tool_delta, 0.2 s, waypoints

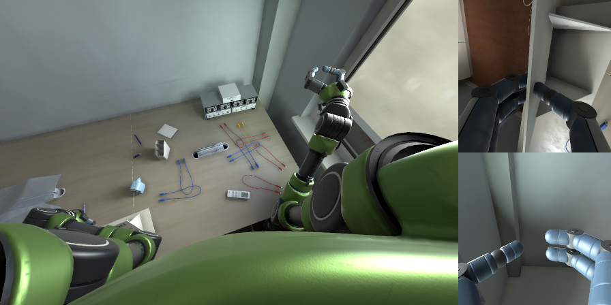R 318 342 522, -30 -13 95, -95 11 -28, 25, tips 0 -21 130, 12 20 130, -12 20 130. L -606 784 -9, 19 87 -45, -33 49 80, 0, tips 0 5 143, 12 -9 146, -12 -9 146. Base. Head -12 62. Camera 1818, 0 88 47, 100 0 0

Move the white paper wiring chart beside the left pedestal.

R500500499500500500500t500500500i500500500m500500500 L560500498500502501500t500483491i500517492m500518491 B500501500 E499500
